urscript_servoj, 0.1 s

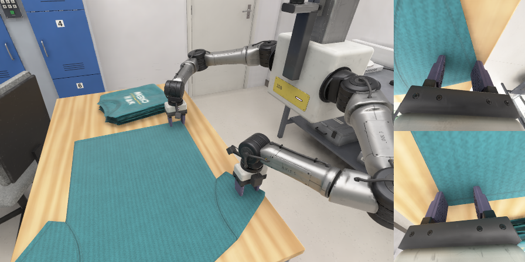R joints 74 45 -85 102 78 -87 -34, 522 -227 22, 0 0 -100, 100 0 0, 51. L joints 75 58 -91 124 76 -84 -22, 411 248 21, 0 0 -100, -100 0 0, 51. Torso joints 218. Base. Camera 753 667 622, -29 -76 -58, -94 35 0
servoj([1.2952, 0.7912, -1.4774, 1.7738, 1.3580, -1.5122, -0.5924]) # right
rq_move(117) # right
servoj([1.3173, 1.0065, -1.5887, 2.1671, 1.3292, -1.4576, -0.3911]) # left
rq_move(117) # left
set_torso([0.218])
set_base([0.000, 0.000, 0.0000])

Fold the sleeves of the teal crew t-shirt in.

servoj([1.2906, 0.7901, -1.4789, 1.7709, 1.3542, -1.5080, -0.5936]) # right
servoj([1.3117, 1.0053, -1.5909, 2.1642, 1.3228, -1.4532, -0.3916]) # left
